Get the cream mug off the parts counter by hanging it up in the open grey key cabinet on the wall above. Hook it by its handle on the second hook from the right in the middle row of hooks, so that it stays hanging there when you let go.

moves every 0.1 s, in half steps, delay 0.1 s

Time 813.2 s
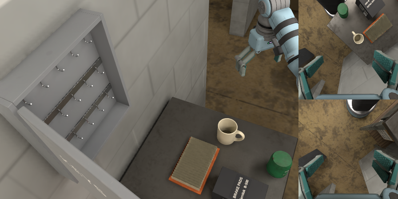C550 R670705444500600500404500473120e686666389 L569666414500600500404500473120e584627359

hold
L497502501
L493506503504502498500e495512504
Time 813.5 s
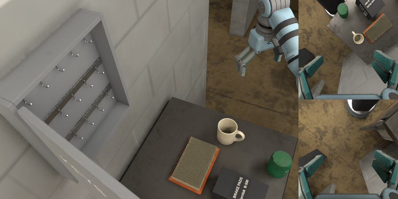C550 R670705444500600500404500473120e686666389 L568666414500600500404500473120e584627359

L483516511509508494500e483534504
L469530518514512493500
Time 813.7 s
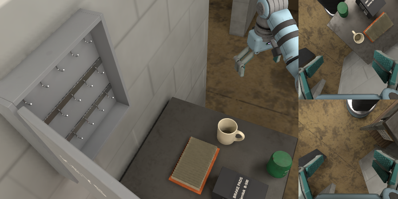C550 R671705444500600500404500473120e686667389 L567667415502600503403503476120e582630360

L455542521521514490500
L451550516526516489500
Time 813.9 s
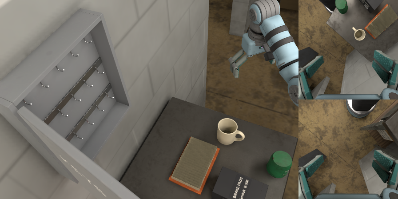C550 R671705444500600500404500473120e686666389 L562672418506599510402508481120e578637360

L451552509530518491500
L453554503530518494500
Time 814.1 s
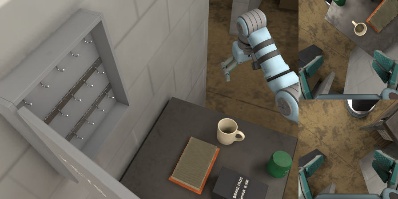C550 R670705444500600500404500473120e686666389 L557677419511597520401513489120e573649358

L454552497530516494500
L459550490529516492500
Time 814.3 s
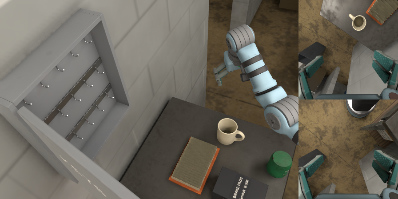C550 R670705444500600500404500473120e686666389 L552683419515594531401516498120e568659355

L463548483529516495500
L466546478530516498500
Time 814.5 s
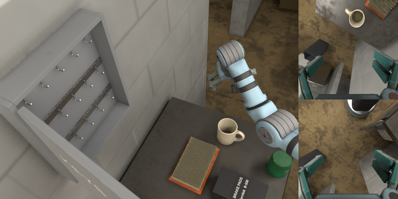C550 R670705444500600500404500473120e686666389 L548689417519590540402518506120e562667349

L470546473532516499500
L476546468533516497500
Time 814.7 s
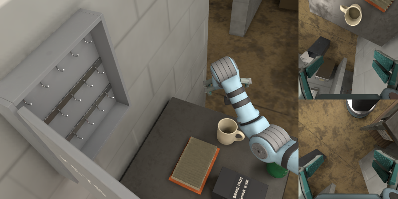C550 R670705444500600500404500473120e686666389 L544694414521584549402516514120e558676341

L482542462530516498500
L485540457532516499500
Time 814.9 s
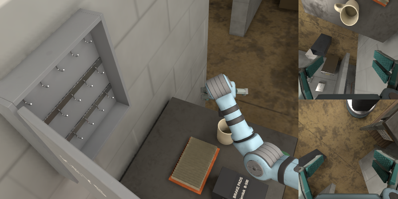C550 R670705444500600500404500473120e686666389 L542698411525578557404514522120e553683332

L490540453531516501500
L495538449531514501500
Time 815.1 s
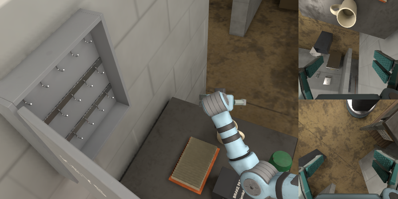C550 R670705444500600500404500473120e686666389 L541703405528571564405510530120e549688320

L497532450529512502500
L497530450527510503500
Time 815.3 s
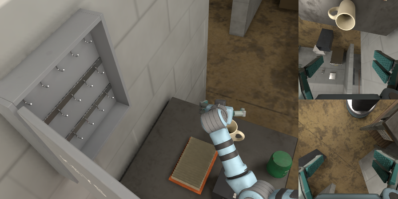C550 R670705444500600500404500473120e686666389 L541706400530564571406505535120e546691308

L496524462521506501500
L497514479512504500500
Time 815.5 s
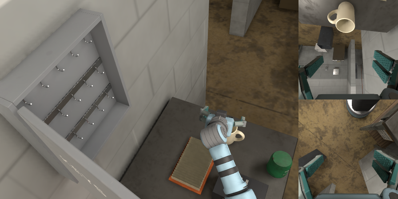C550 R670705443500600500404500473120e686666389 L541709395531559575407501537120e544691298

L499506490506502499500
hold
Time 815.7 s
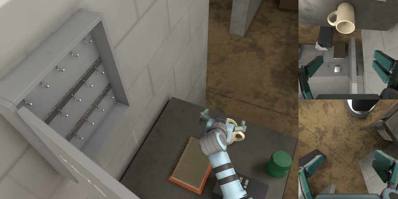C550 R670705443500600500404500473120e686666389 L540710394531557576408500538120e544690296

L500500500500500500500
hold
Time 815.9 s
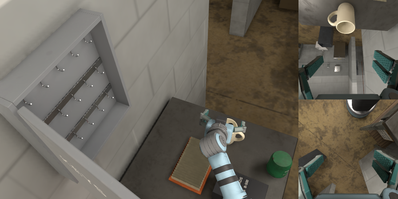C550 R670705444500600500404500473120e686666389 L540710394531557576408500538120e544690295

L500500500
R501502498 L500504500
R501514498e500516500 L500514500e500514500
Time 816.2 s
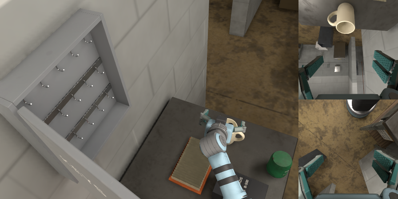C550 R670705444500600500404500473120e686667389 L540710394531557576408500538120e544690296

R500528500e500530500 L500528500e498530499
R500542500e500542500 L500542500e500544500
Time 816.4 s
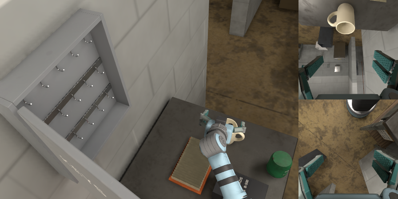C550 R670707443500600500404500473120e686670389 L540712394531557576408500538120e544693296

R500550500e500548500 L500550500e503548499
R500550500e500546500 L500550500e503546499
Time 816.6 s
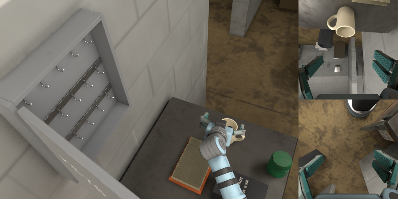C550 R670713443500600500404500473120e686675389 L540717394531557576408500538120e544699296

R500544500e500542500 L500544500e500542500
R500538500e500540500 L500538500e500540500
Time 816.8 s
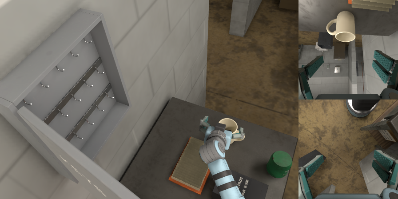C550 R670718444500600500404500473120e686680388 L540723394531557576408500538120e544704296

R500536500e500540500 L501536498e498540499
R501542498e500544500 L501542498e500542500
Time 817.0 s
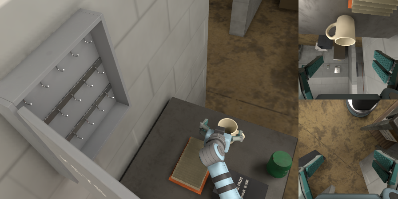C550 R670723444500600500404500473120e686684389 L540727394531557576408500538120e544708296

R501540498e500542500 L500540500e500542500
R500538500e500540500 L500538500e500540500
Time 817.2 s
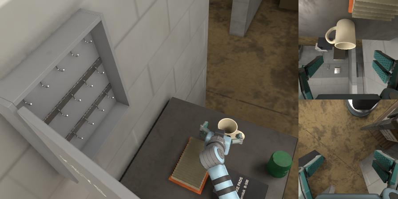C550 R670727443500600500404500473120e686689388 L540732394531557576408500538120e544713296

R500540500e500540500 L500538500e500540500
R500536500e500538500 L500534500e498538499
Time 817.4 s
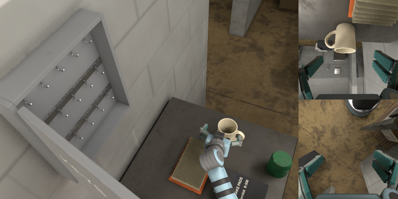C550 R670732444500600500404500473120e686694388 L540736394531557576408500538120e544717296

R500520500e499528502 L500522500e496530500
hold
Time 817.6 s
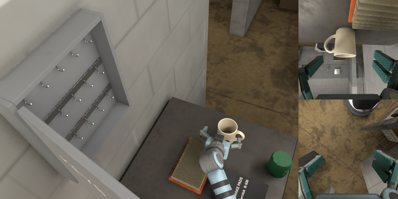C550 R670735443500600500404500473120e686697389 L540740394531557576407500538120e544721296

hold
hold
